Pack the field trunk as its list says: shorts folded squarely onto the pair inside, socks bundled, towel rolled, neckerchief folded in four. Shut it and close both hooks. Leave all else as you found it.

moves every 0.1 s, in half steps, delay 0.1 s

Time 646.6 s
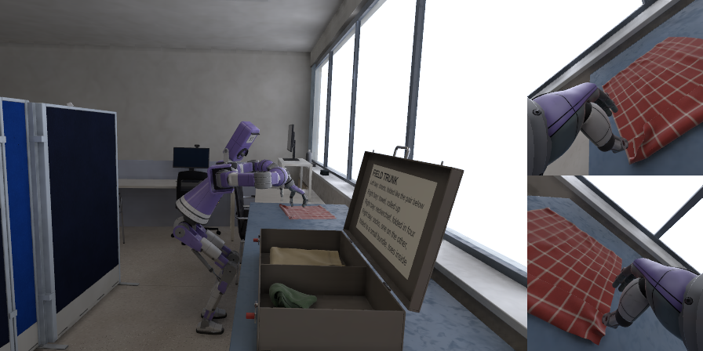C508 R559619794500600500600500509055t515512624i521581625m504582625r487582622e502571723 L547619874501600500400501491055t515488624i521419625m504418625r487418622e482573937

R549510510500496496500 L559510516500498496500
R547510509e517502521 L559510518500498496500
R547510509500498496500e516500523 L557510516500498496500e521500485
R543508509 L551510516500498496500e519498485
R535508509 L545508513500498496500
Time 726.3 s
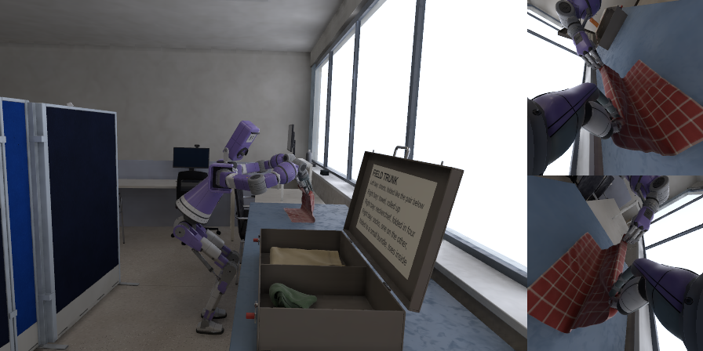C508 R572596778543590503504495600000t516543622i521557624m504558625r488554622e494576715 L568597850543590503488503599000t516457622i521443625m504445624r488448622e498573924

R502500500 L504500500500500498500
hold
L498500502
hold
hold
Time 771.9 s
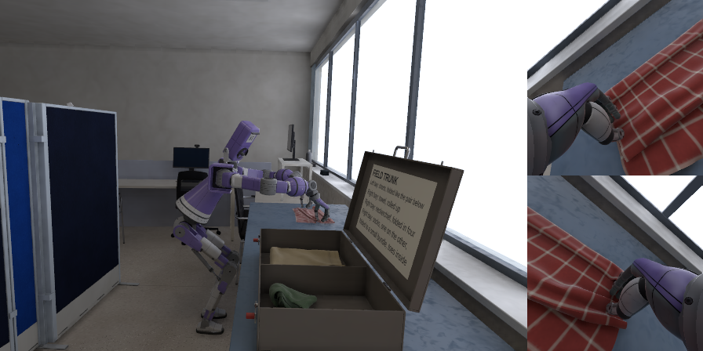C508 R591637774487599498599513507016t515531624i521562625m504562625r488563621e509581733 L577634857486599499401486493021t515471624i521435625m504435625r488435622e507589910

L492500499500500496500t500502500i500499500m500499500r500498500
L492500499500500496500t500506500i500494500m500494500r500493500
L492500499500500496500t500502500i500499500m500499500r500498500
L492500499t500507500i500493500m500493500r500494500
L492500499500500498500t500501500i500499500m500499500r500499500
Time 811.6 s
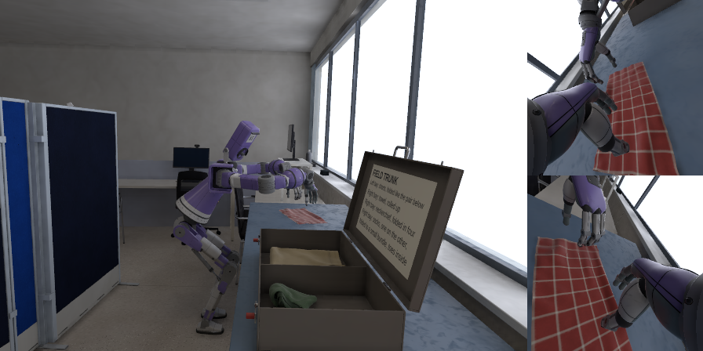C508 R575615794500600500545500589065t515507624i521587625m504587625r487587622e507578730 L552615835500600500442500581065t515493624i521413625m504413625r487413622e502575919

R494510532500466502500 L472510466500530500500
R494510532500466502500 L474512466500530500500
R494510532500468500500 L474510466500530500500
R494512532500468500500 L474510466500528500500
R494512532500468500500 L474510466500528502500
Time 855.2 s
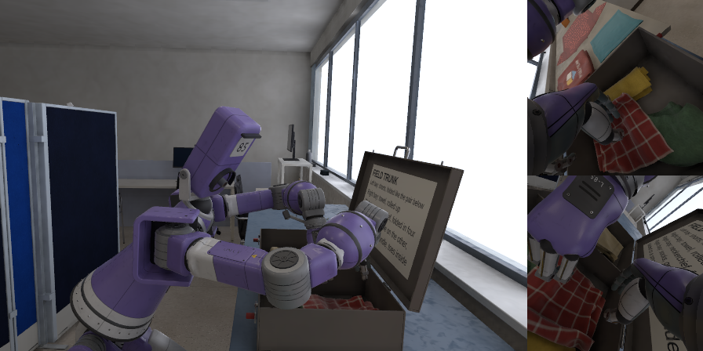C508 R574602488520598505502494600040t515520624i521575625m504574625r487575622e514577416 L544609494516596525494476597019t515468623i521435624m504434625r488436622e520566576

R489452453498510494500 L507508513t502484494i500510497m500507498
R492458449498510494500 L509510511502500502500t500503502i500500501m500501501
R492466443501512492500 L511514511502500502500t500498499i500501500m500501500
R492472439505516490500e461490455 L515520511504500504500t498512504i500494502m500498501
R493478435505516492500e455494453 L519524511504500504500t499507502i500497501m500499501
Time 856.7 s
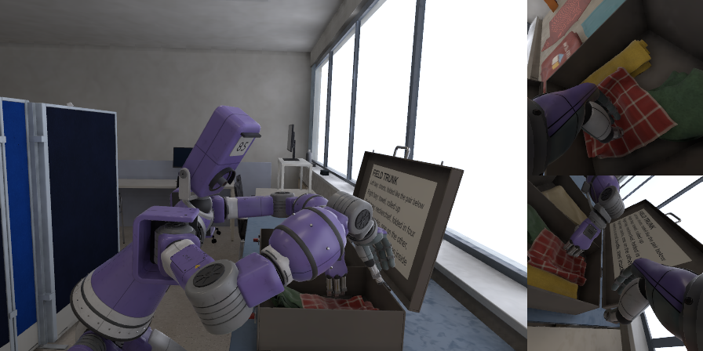C508 R570584441542591502536481591040t515520624i521575625m504574625r487575622e483575388 L555623502508595531496469595014t515468624i521438625m504438626r488437622e521574576

R503504434507514490500 L510522503502500502500
R502502440507514492500 L508520503
R504502450504512494500 L506516500502500500500
R503502462504508496500 L504512500502500500500
R502502476502504496500 L504508500
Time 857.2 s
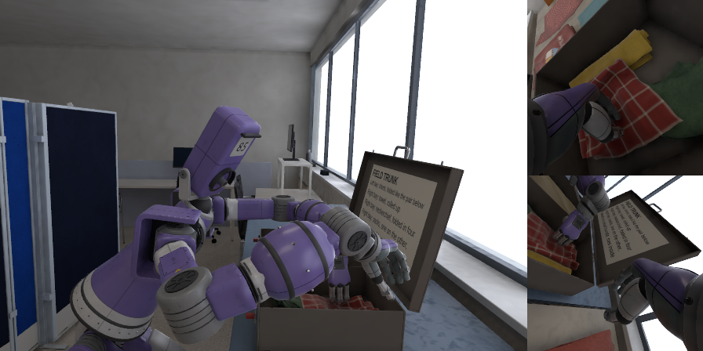C508 R571585424549587502546473585040t515520624i521575625m504574625r487575622e473576384 L558629503507594534497467594014t515468624i521438625m504438626r488437622e521577574

L502504500
R500500496
hold
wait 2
L500504500
L500510500
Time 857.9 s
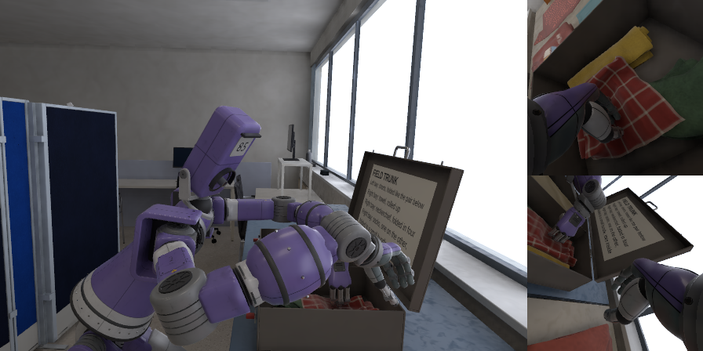C508 R571585421550586502547471584040t515520624i521575625m504574625r487575622e472576383 L558630503506594534497466594014t515468624i521438625m504438626r488437622e522578573

L500514500
L500512500
L500510500
L500512500
L500512500
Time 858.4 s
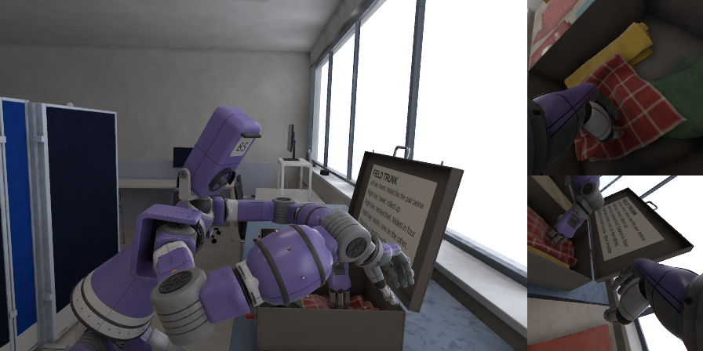C508 R571585421550586502547471584040t515520624i521575625m504574625r487575622e472576384 L558633503506594534497466594014t515468624i521438625m504438626r488437622e522579573

L500500500
Li500497501m500499500
hold
Li500498501
Li500497501
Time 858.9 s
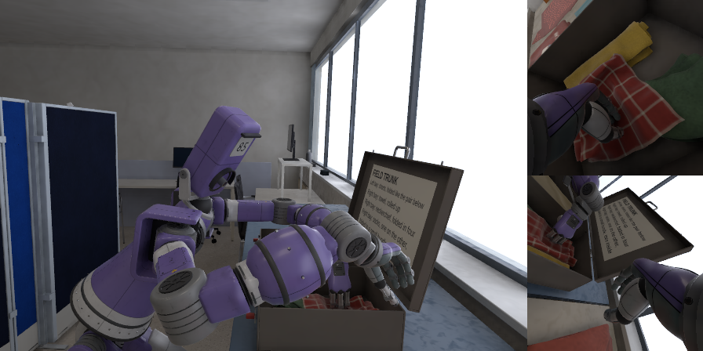C508 R571585421550586502547471584040t515520624i521575625m504574625r487575622e472576384 L558634502506594534497466594014t515468625i521439625m504438626r488437622e522579573

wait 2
L500502502i501497501
L500502506
L499504508
L499504512
L501504514
L501504516
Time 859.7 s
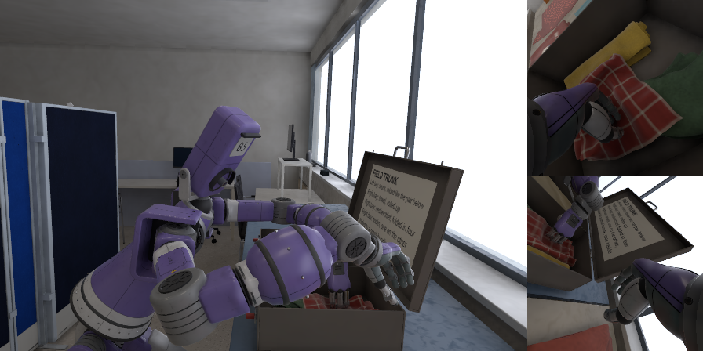C508 R571585421550586502547471584040t515520624i521575625m504574625r487575622e472576383 L558633504507594534497466594015t515468625i521439626m504438626r488437622e521580575

L501504516
L499504516i500497501
L499504516
L499504516i500497500
L501504516
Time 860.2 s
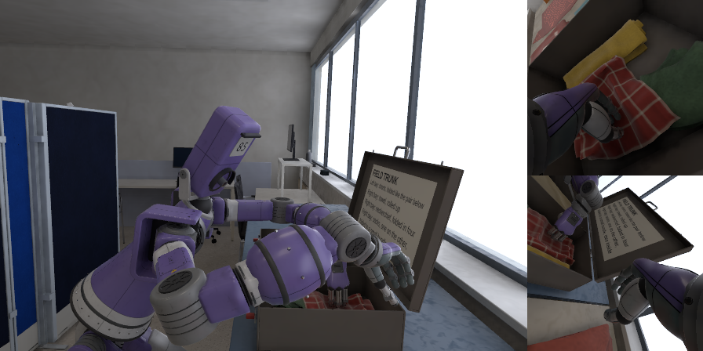C508 R571585421550586502547471584040t515520624i521575625m504574625r487575622e472576384 L558633507507594534497467594015t515468625i521438626m504438626r488437622e520580578

L501504514i500497500
L501504512
L499504510
L499502508
Li500497501
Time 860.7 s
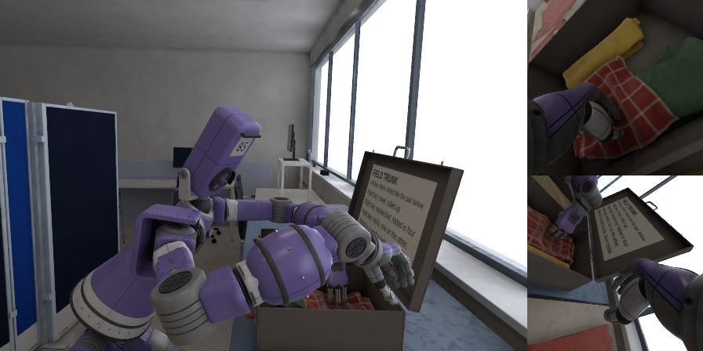C508 R571585421550586502547471584040t515520624i521575625m504574625r487575622e472576384 L558634511506594534497466594015t515468625i521438625m504438626r488437622e519580580

hold
hold
L502498500i500498501
L502492500
L500482500
L498474498t500503500i500498500m500498500r500498500
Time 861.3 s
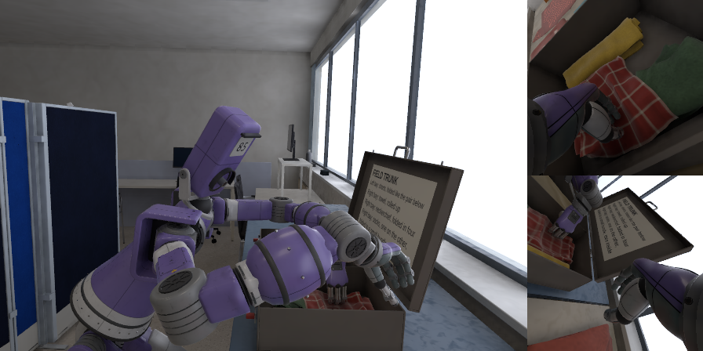C508 R571585421550586502547471584040t515520624i521575625m504574625r487575622e472576384 L558633511506594534497466594016t515468625i521436626m504438626r488437622e519580581

L500470494t500508500i500494500m500492500r500492500
L501468490t500508500
L501466488
L501466490
L501470490
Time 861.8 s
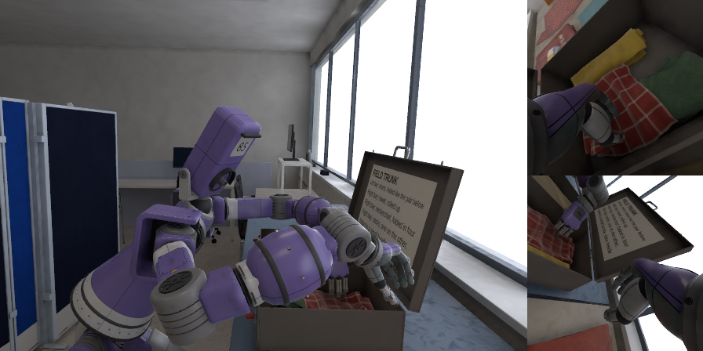C508 R571585421550586502547471584040t515520624i521575625m504574625r487575622e472576384 L558625509506594534497466594030t515476625i521430626m504430626r488430622e520576579

L501476492
L500484494
L500488496
hold
hold
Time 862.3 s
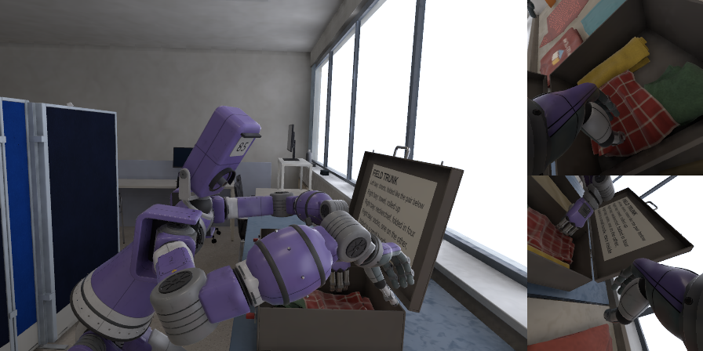C508 R571585421550586502547471584040t515520624i521575625m504574625r487575622e472576384 L558619507506594534497466594031t515476625i521430626m504430626r488430622e520573577

L500500500
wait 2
R500494500 L500494500
R500482500e504496502 L500482500e498502496
R498470500e504488502 L500470500e496502494
R498462500e504476504 L500462500e497492492
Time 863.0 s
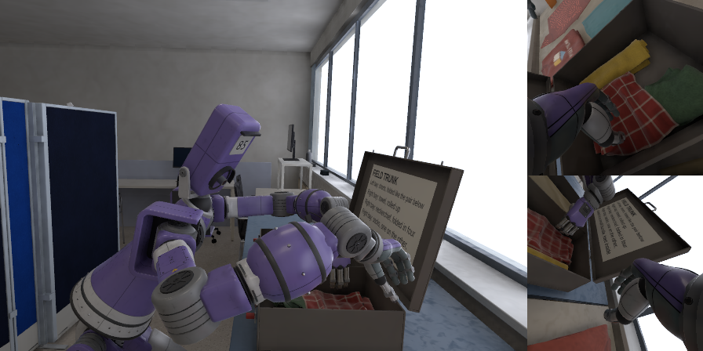C508 R571582421550586502547471584040t515520624i521575625m504574625r487575622e472576384 L558616507507594534497466594031t515476625i521430626m504430626r488430622e520573577

R500452500e508474505 L500454500e497484490
R500446500500500498500e512476507 L500446500e497478490
R500454500e508476507 L500454500e497476492
R500462500e506474504 L500464500e494476494
R500460500e506470504 L500462500500500498500e494472494
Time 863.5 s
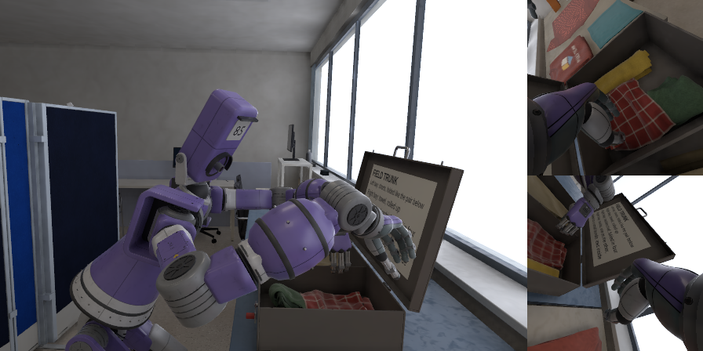C508 R571570421551586502546471584040t515520624i521575625m504574625r487575622e474570385 L558604507506594534497466594031t515476625i521430626m504430626r488430622e519569574

R500452502e508466507 L500452500e495466492
R500452502e506462506 L500452500e495464492
R500454500e504462504 L500454500e495462492
R500454500e504464506 L500454500e495464492
R500454500e504464506 L500454500e495464492
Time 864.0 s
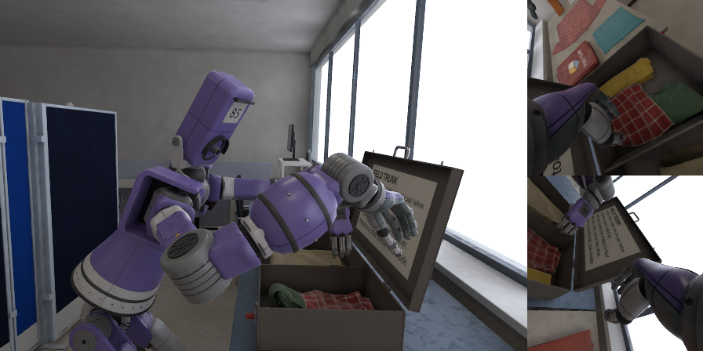C508 R571558421551586502546471584040t515520624i521575625m504574625r487575622e476560386 L558592507507594534496466594031t515476625i521430626m504430626r488430622e518560572

R500458500e504466506 L500456498e493464491
R500460500e502466506 L500460500e493464491
R500454498e502464506 L500454500e491460491
R498454500e502462506 L500456500e491460491
R498460500e501466508 L500460500e489464491
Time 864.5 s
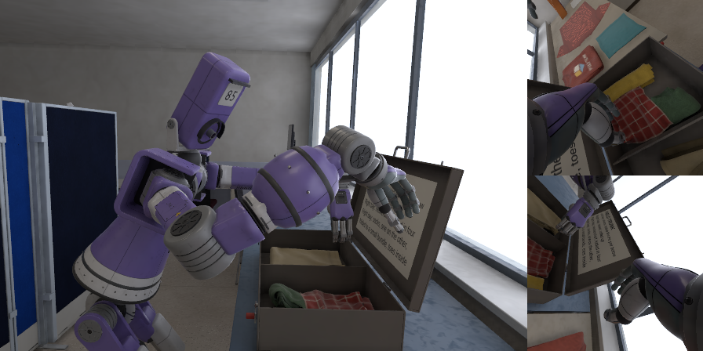C508 R571546421551586502546471584040t515520624i521575625m504574625r487575622e477551388 L558580507507594534496466594031t515476625i521430626m504430626r488430622e516550570

R500460500e501466508 L500462500e487464489
R502460500e501464510 L500460500e487462489
R502464500e501466510 L500464500e485464487
R502472500e499470512 L498472500e483468485
R502484500e497476512 L500484500e481476485
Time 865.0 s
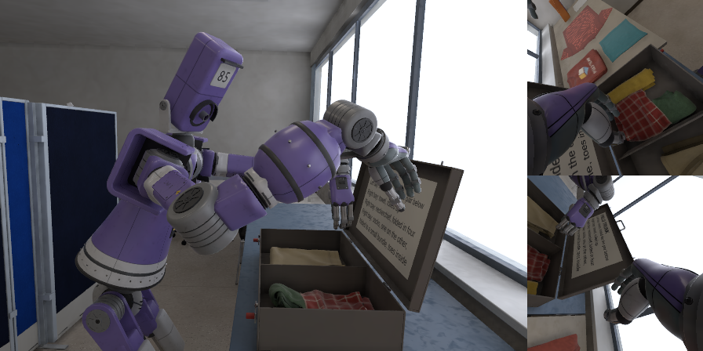C508 R571536421551586502546471584040t515520624i521575625m504574625r487575622e477542391 L558570507507594534496466594031t515476625i521430626m504430626r488430622e513540567

R502500500500500502500e501492510 L500498500500500502500e489494487
R502508500e504504506 L500506500e497508492
L500504500
hold
hold
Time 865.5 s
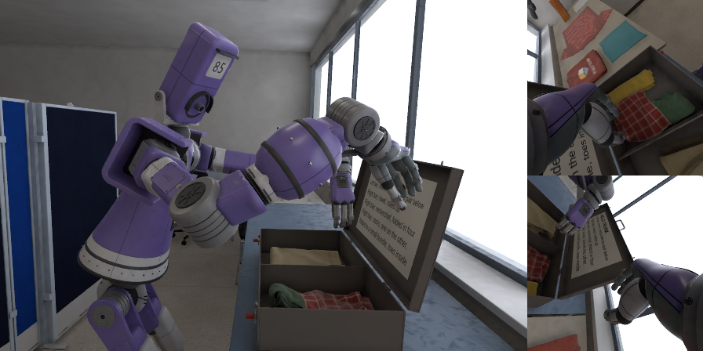C508 R572536421550586502547471584040t515520624i521575625m504574625r487575622e477540393 L558569507506594534497466594031t515476625i521430626m504430626r488430622e510539564

L502490504498496498500
L504482506496490496500
L503470510492484493500
L503462514491480491500
L505456518491478491500
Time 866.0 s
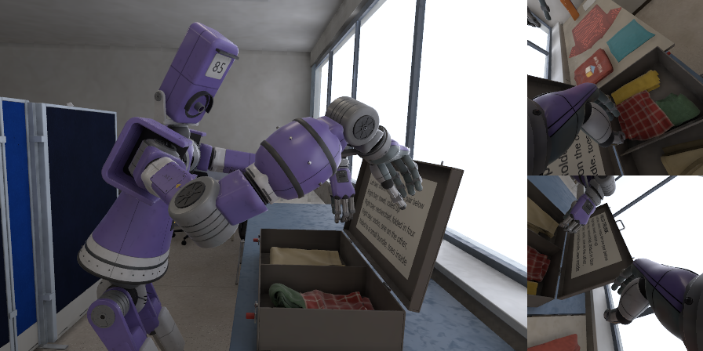C508 R571535421550586502547471584040t515520624i521575625m504574625r487575622e477539393 L558565509507595531488470595031t515476625i521430626m504430626r488430622e510538567

L507452521489476489500
L507450521487474489500
L506452523487474489500
L505452520489474489500
L505450520489474489500
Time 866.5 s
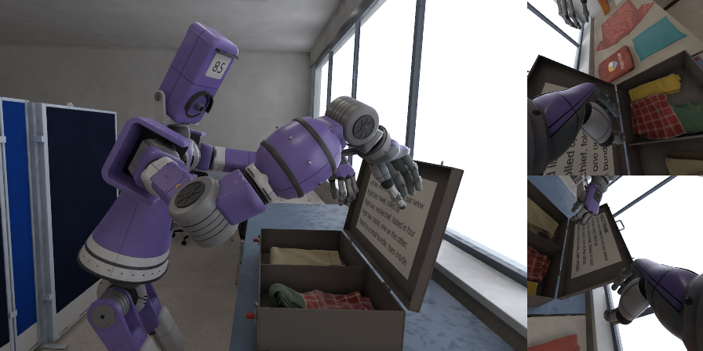C508 R571535421550586502547471584040t515520624i521575625m504574625r487575622e477539393 L560553514510597522464483592031t515476625i521430626m504430626r488430622e508536575

L507448521487474489500
L509450521487474489500
L509450521489474489500
L509450519489474489500t500501500i500499500m500499500r500499500
L511448519487474489500
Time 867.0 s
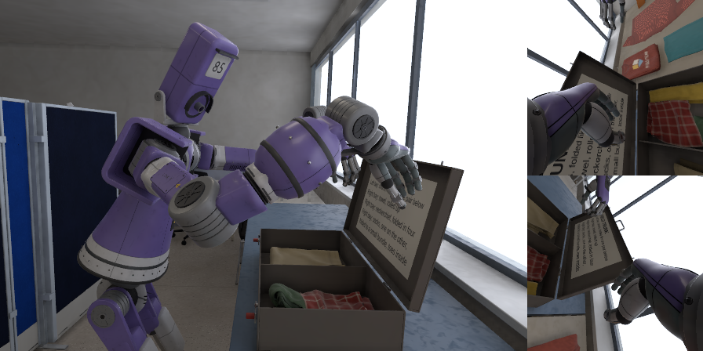C508 R571535421550586502547471584040t515520624i521575625m504574625r487575622e477539393 L562540519515598514442497582031t515476625i521430626m504430626r488429622e507533581

L513446519487474489500
L515446521489474489500
L517446521489474489500e497474512
L517444521489474487500
L518446521489474489500
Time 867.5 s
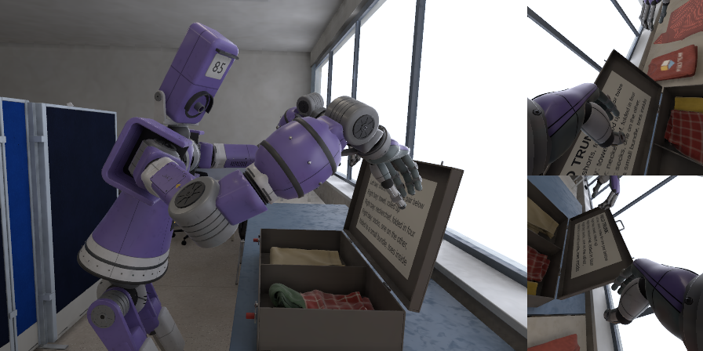C508 R571535421550586502547471584040t515520624i521575625m504574625r487575622e477539393 L566525524522597507425513564033t515477624i521429626m504429626r488429622e506528584

L519444519487474489500
L521442520487474489500
L523442520489474487500
L521446518489474487500
L521454516489474489500
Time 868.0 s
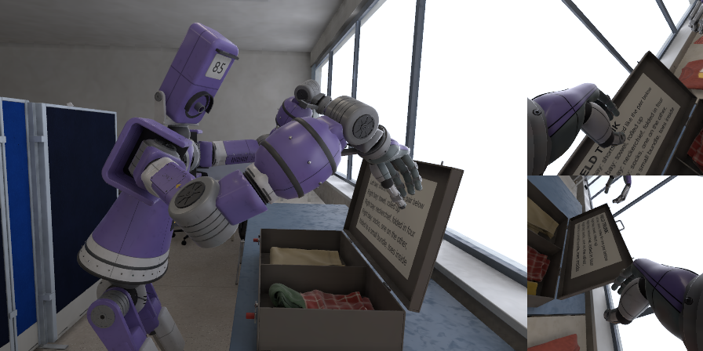C508 R571535421550586502547471584040t515520624i521575625m504574625r487575622e477539393 L572510529531595503414527543033t515477624i521429626m504429626r488429622e506522584

L525458516487474489500
L533464516489476489500
L543466517489476489500
L557478512491480491500
L571488511493482491500
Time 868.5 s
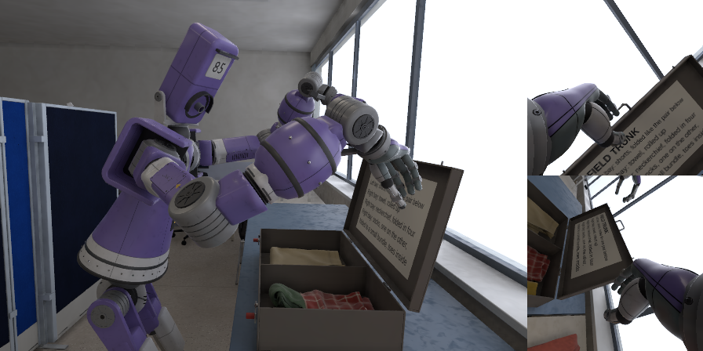C508 R571535421550586502547471584040t515520624i521575625m504574625r487575622e477539393 L581500533539592500410538519033t515477625i521429626m504429626r488429622e507517581

L576500509495484492500
L576506507493484491500
L570508505493484491500
L558508504495486492500
L544506503496490494500
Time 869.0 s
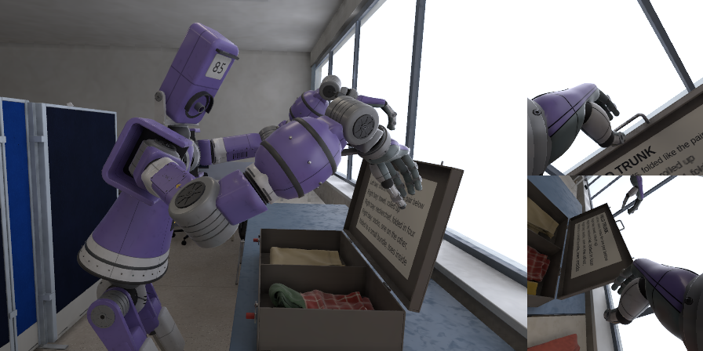C508 R571535421550586502547471584040t515520624i521575625m504574625r487575622e477539393 L601500535544590500410544503033t515477625i521429626m504429626r488429622e509514572

L528504502498494496500
L514502501
hold
hold
L500502500
L502504498
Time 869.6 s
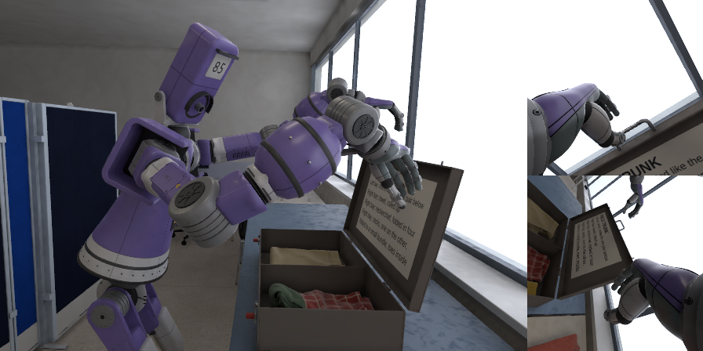C508 R571535421550586502547471584040t515520624i521575625m504574625r487575622e477539393 L606501536547589501412547499033t515477625i521429626m504429626r488429622e510513568

L504506498
L506508496
L506510496
L506510496
L506510498498500498500
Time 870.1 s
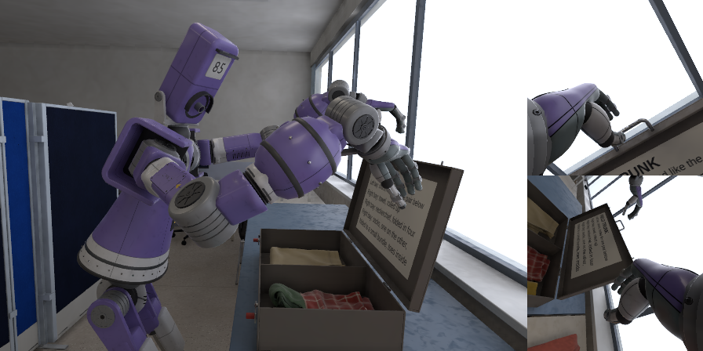C508 R571535421550586502547471584040t515520624i521575625m504574625r487575622e477539393 L607503535546589501411546499033t515477625i521429626m504429626r488429622e510514567

L506508496
L506510498
L504510496
L504510496
L506510496
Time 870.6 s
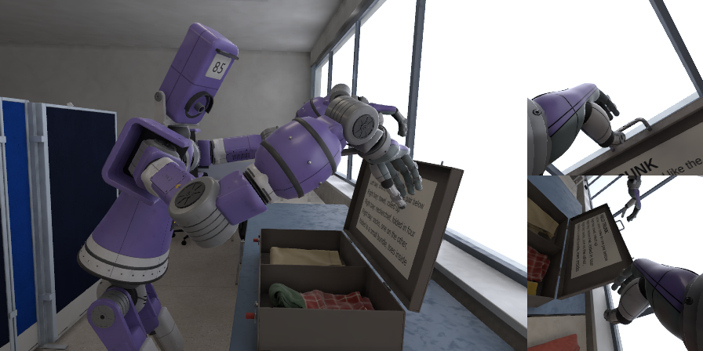C508 R571535421550586502547471584040t515520624i521575625m504574625r487575622e477539393 L609506534547588500412547498033t515477625i521429626m504429626r488429622e510516567

L506510498
L506510498500502500500
L506510498
L506510498e500500502
L504510498e500498502
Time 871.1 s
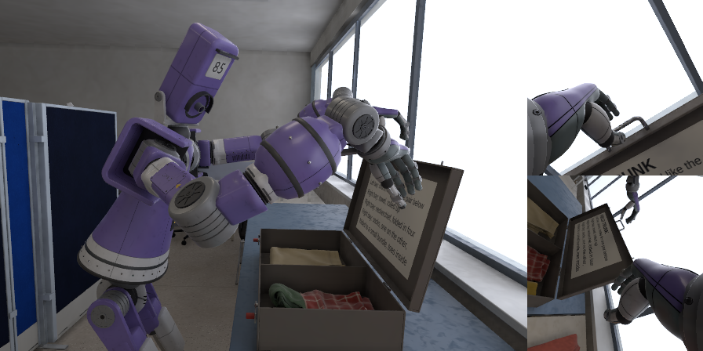C508 R571535421550586502547471584040t515520624i521575625m504574625r487575622e477539393 L610508534547588500412547499033t515477625i521429626m504429626r488429622e511517566

L504510498
L506510500
L506512500
L506510500
L506510500
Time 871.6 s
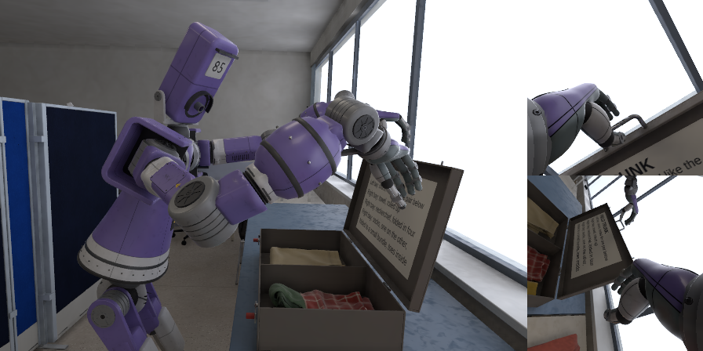C508 R571535421550586502547471584040t515520624i521575625m504574625r487575622e477539393 L612511533547588500412547499033t515477625i521429626m504429626r488429622e511517566

L506510500
L506510498
L504510498
L504510500
L504506500
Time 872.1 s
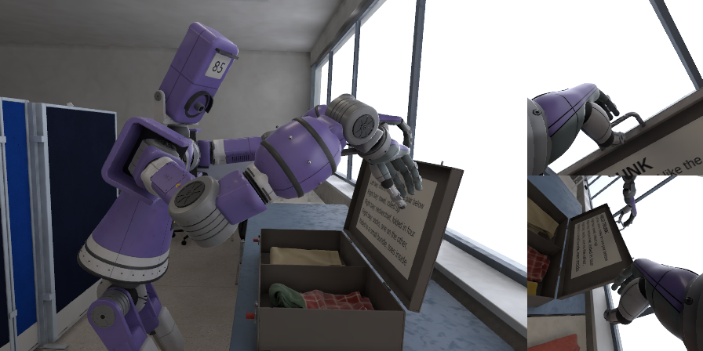C508 R571535421550586502547471584040t515520624i521575625m504574625r487575622e477539393 L613514533547588500412547499033t515477625i521429626m504429626r488429622e511518565

L502504500
hold
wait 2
L504498500t500494500i500508500m500506500r500506500
L506498500500498500500
L504498500i500508499m500506500r500506500
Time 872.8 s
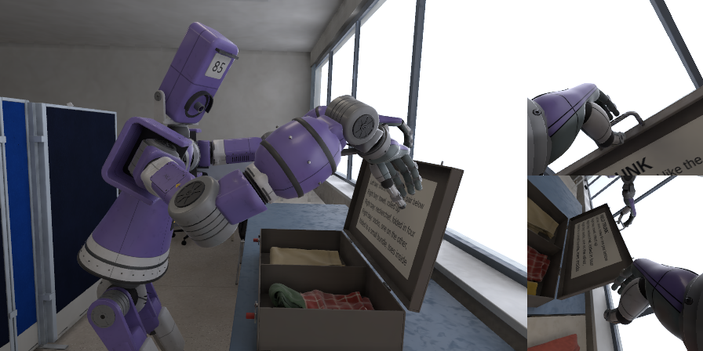C508 R571535421550586502547471584040t515520624i521575625m504574625r487575622e477539393 L614514533547588500412547499031t515476625i521430626m504430626r488430622e511519565

L504500500t500495500i500508499m500506500r500506500
Lt500496500i500507500m500506500r500506500
Lt500496500i500505500m500506500r500506500
Lt500495500i500501500m500506500r500506500
Lt500495500i500500499m500506499r500506500
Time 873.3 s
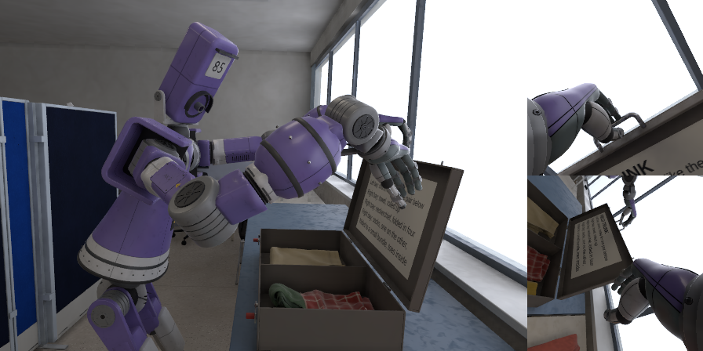C508 R571535421550586502547471584040t515520624i521575625m504574625r487575622e477539393 L615514533547588500412547498012t515468625i521441626m504440626r488440622e511518564

Lt500495500m500501499r500501499
Lt500495500
Lt501495498i500504499m500504498r500503499
Lt502485494i499510497m501508497r501504499
Lt503476489i499515494m501512495r501505498
Lt503474488i499515494r501506498
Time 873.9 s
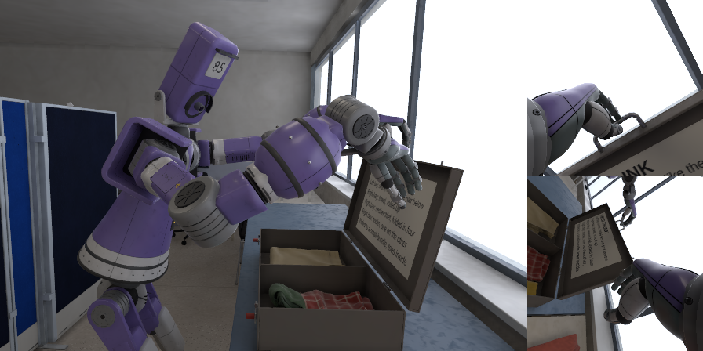C508 R571535421550586502547471584040t515520624i521575625m504574625r487575622e477539393 L615514533547588501412547498004t515463624i521443625m504443625r487442622e511518564

hold
Lr500505498
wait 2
L492498499
L486496501
L476494500500500498500
L470494500500500496500
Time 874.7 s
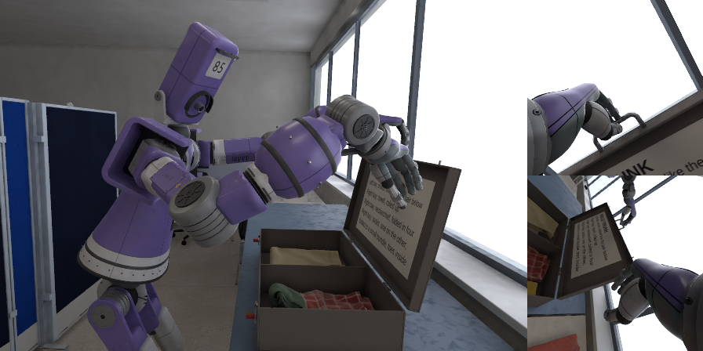C508 R571535421550586502547471584040t515520624i521575625m504574625r487575622e477539393 L613514533547588501412547499003t515462624i521444625m504444625r487442622e511519565

L462492499500500496500
L458494499500498496500
L458494499498498496500
L458494499498500496500
L458496499500500494500
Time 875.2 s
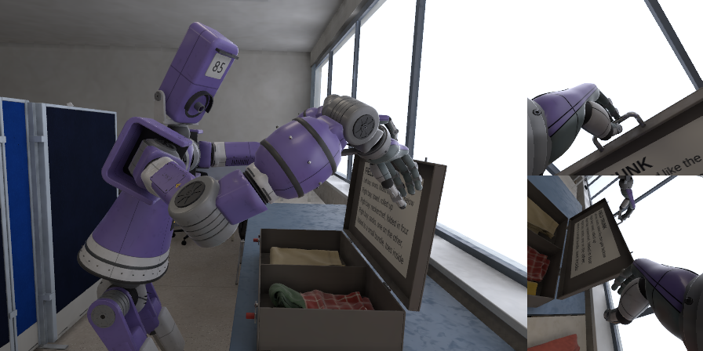C508 R571535421550586502547471584040t515520624i521575625m504574625r487575622e477539393 L603512533552586501414552498002t515461624i521444625m504444625r487442622e509524574

L456496499500500494500e492512531
L456498499500500496500e490510531
L456494499498500496500
L454490499498500494500m500506497
L454492499500500494500
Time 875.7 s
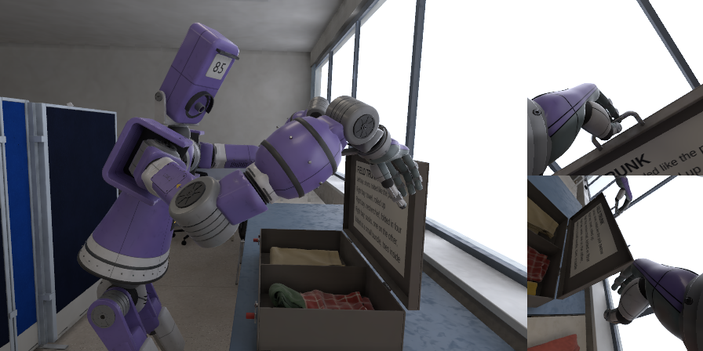C508 R572535421550586502547471584040t515520624i521575625m504574625r487575622e477539393 L592513533556583501417556499000t515459623i521446624m504446624r487443621e507529582

L454494497500500496500
L454494497500500496500
L454496497500500494500
L452496497500500494500
L452496497500500496500
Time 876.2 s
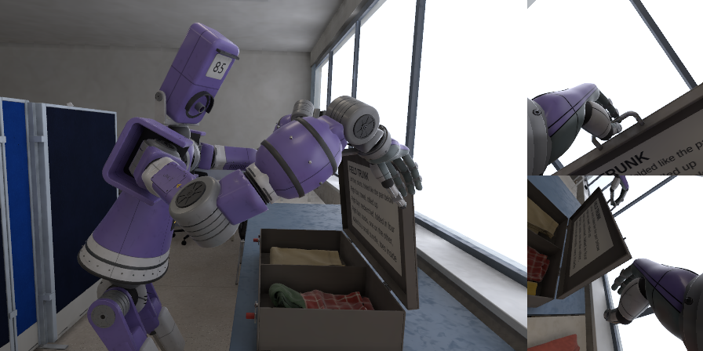C508 R572535421550586502547471584040t515520624i521575625m504574625r487575622e477539393 L581513533560580501420560499000t515460623i521446624m504446624r487443621e504533587

L454496497500500496500
L452498497500498494500e491504517
L452498497500500494500e489504519
L456498497500500496500e491504515
L464496497498500496500e493504510
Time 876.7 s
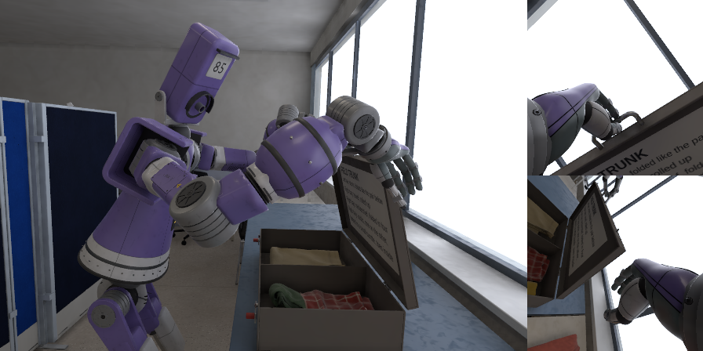C508 R572535421550586502547471584040t515520624i521575625m504574625r487575622e477539393 L570515533564577501423564499000t515460623i521447624m504447624r487443621e502536592

L472496496e498504506
L478494496500500498500e500500504
Lm501505498e500498502
hold
hold
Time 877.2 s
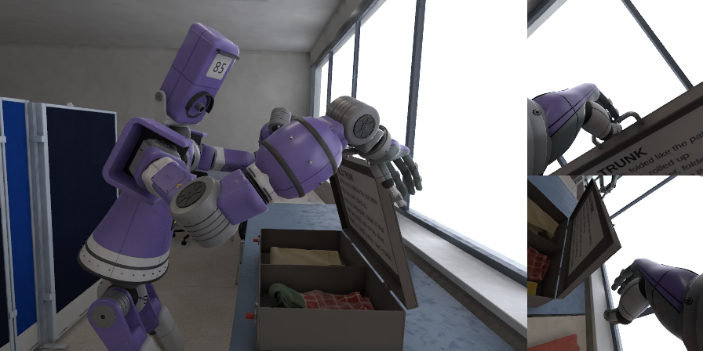C508 R572535421550586502547471584040t515520624i521575625m504574625r487575622e477539393 L565516533565576501424565499000t515461623i521447624m504447625r487444621e500537594

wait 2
L496490496
L498490496 B499500500
L500490494 B497501500
L502490494 B496502500
L504490494 B495502500
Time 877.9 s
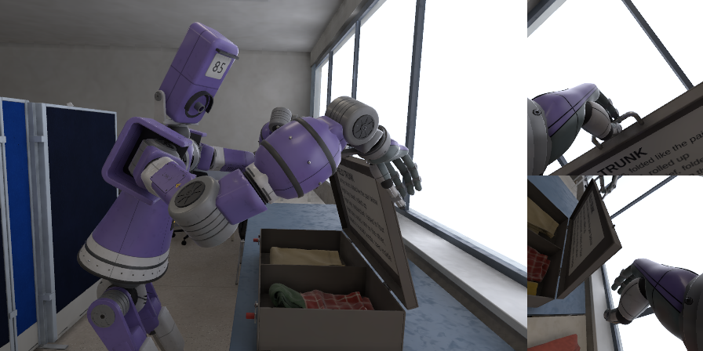C508 R571535421550586502547471584040t515520624i521575625m504574625r487575622e477539393 L566516533565576501424565499000t515461623i521447624m505447625r487444621e500537594

L507490492 B494502500
L509490493 B493502500
L511490493 B493502500
L513490493 B492503500
L517490491 B491503500
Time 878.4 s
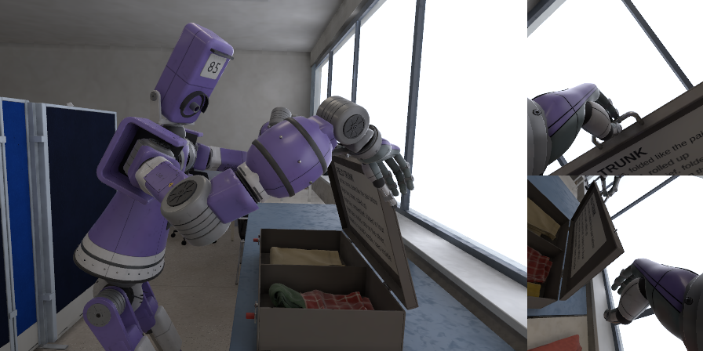C508 R567535422550586502547471584040t515520624i521575625m504574625r487575622e474539394 L565516533565576501424565499000t515461623i521447624m505447625r487444621e497537593

L519490491 B489503499
L519490489 B489504499
L519490487 B488504500
L521490487 B487504500
L523490488 B487504500
